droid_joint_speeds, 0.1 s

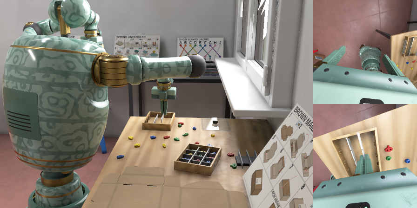R joints 102 40 -102 100 -120 90 12, 522 -184 58, 3 2 -100, 38 -92 -1, 2. L joints 125 46 -93 103 152 -124 102, 487 219 283, 0 0 -100, 0 -100 0, 110. Torso joints 242. Base. Camera -831 -987 574, 81 51 -29, 53 -85 -1

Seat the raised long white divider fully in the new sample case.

[-0.08, 0.07, 0.10, -0.24, 0.45, -0.05, -0.81, 1.00, -0.01, 0.01, 0.00, -0.01, 0.00, 0.00, -0.01, 0.00, 0.000, 0.000, 0.000, 0.00]
